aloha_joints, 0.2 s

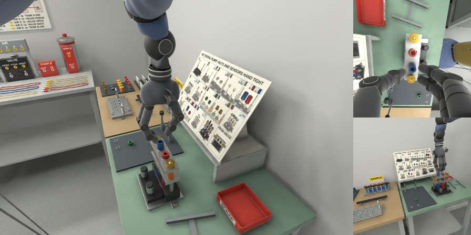R joints 131 48 -129 127 -68 20 4, 596 -280 1062, -5 2 -100, -94 34 5, 26, tips 0 -25 177, 15 24 178, -15 23 178. Torso joints 706. Camera 285 -696 1435, 57 63 -53, 73 -68 -2
[2.289, 0.833, -2.257, 2.221, -1.191, 0.343, 0.064, 0.17, 0.000, -0.025, 0.177, 0.015, 0.024, 0.178, -0.015, 0.023, 0.178, 0.706]

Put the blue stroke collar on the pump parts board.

[2.274, 0.831, -2.258, 2.221, -1.185, 0.329, 0.066, 0.17, 0.000, -0.025, 0.177, 0.015, 0.024, 0.178, -0.015, 0.023, 0.178, 0.706]
